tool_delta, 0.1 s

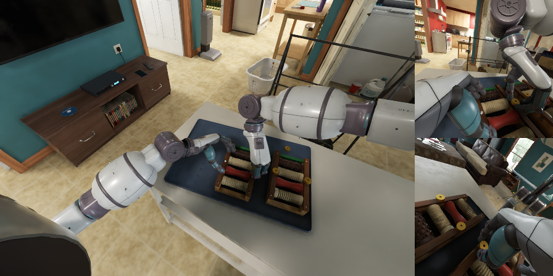R 189 616 376, 1 100 6, 7 6 -100, 14, tips 22 41 152, 34 76 154, 9 75 153. L 76 613 415, 63 74 -23, -42 8 -90, 84, tips 22 -6 153, 34 -110 155, 9 -110 154. Camera 1472, 0 76 65, 100 0 0

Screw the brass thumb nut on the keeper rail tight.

R501498500500502555486t502517494i498489496m500493497 L497501504501499501501t491501499i500499500m500500500
